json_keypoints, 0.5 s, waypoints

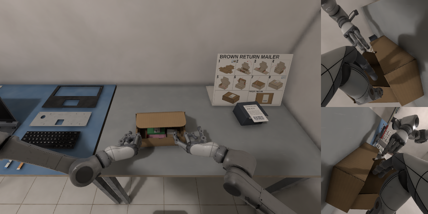R 492 -122 106, 95 25 -19, -25 97 0, 94, tips 10 -4 134, 26 106 136, 7 106 136, -11 44 71. L 481 116 107, 97 -16 -19, 16 99 0, 9, tips 16 -32 134, 17 -69 135, 7 -47 80, -11 -43 71. Base. Head 0 47. Camera 132 0 659, 68 0 -73, 0 -100 0
{"right": {"points": [377.7, -151.3, 128.4, 506.1, -177.1, 105.9, 477.4, -66.4, 105.5], "thumb": [9.6, -4.4, 133.7], "index": [26.1, 105.8, 135.8], "middle": [6.8, 106.4, 135.5], "ring": [-10.6, 43.6, 71.0]}, "left": {"points": [365.0, 135.1, 129.9, 483.5, 130.7, 106.6, 478.8, 101.7, 106.6], "thumb": [15.6, -32.3, 133.9], "index": [16.7, -69.1, 135.3], "middle": [7.1, -46.7, 80.1], "ring": [-10.7, -43.5, 71.0]}, "base": [0.0, 0.0, 0.000], "head": [-0.001, 0.819]}

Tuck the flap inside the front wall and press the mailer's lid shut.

{"right": {"points": [401.7, -196.9, 180.0, 514.9, -229.9, 118.6, 489.8, -118.3, 118.9], "thumb": [9.3, -4.3, 133.6], "index": [25.9, 106.0, 135.7], "middle": [6.7, 106.6, 135.5], "ring": [-10.6, 43.6, 70.5]}, "left": {"points": [386.3, 182.7, 181.7, 489.9, 183.9, 119.4, 486.0, 154.4, 119.3], "thumb": [15.3, -31.7, 134.7], "index": [16.6, -68.8, 135.2], "middle": [7.1, -46.7, 80.3], "ring": [-10.7, -43.0, 71.4]}, "base": [-0.1, 0.0, 0.000]}
